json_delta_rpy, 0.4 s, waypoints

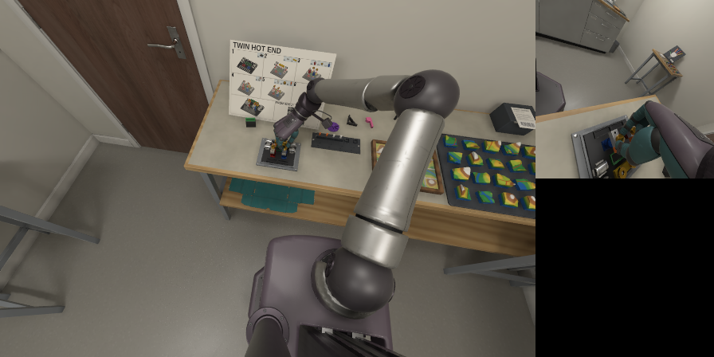R 521 169 89, -1 2 -100, -60 80 2, 3, tips 15 33 124, 16 58 125, 7 45 63, -10 43 56, -22 42 50. Base. Camera 7 163 791, 46 7 -88, 14 -99 0

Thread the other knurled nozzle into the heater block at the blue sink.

{"arm": {"position": {"x": -0.9, "y": 0.4, "z": -4.4}, "rotation": {"roll": -0.1, "pitch": 0.1, "yaw": -1.5}, "grip": 0.00, "thumb": {"thumb_x": 1.1, "thumb_y": 15.6, "thumb_z": -5.1}, "index": {"index_x": 2.2, "index_y": -15.1, "index_z": -5.7}, "middle": {"middle_x": 0.0, "middle_y": 0.1, "middle_z": 0.0}, "ring": {"ring_x": -0.1, "ring_y": 0.3, "ring_z": -0.2}, "little": {"little_x": 0.7, "little_y": -0.8, "little_z": 0.6}}, "base": {"forward": 0.0, "left": 0.1, "turn_left": 0.0}}
